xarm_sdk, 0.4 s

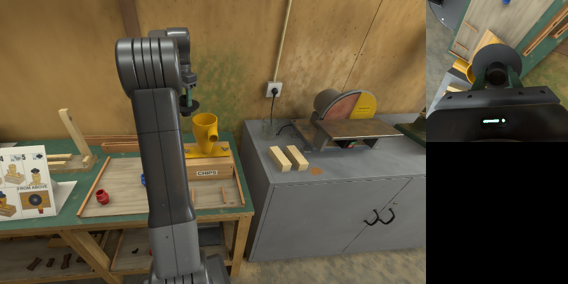R 629 -120 396, 0 0 -100, 87 49 0, 43. Base. Camera -85 -25 729, 76 -23 -61, -29 -96 0
arm.set_servo_cartesian([628.8, -120.3, 396.1, 179.9, 0.0, 119.6])
arm.set_gripper_position(335)
base.move(0.0, 0.0, 0.0)

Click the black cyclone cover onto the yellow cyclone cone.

arm.set_servo_cartesian([605.1, -190.8, 383.7, 180.1, 0.0, 137.7])
arm.set_gripper_position(259)
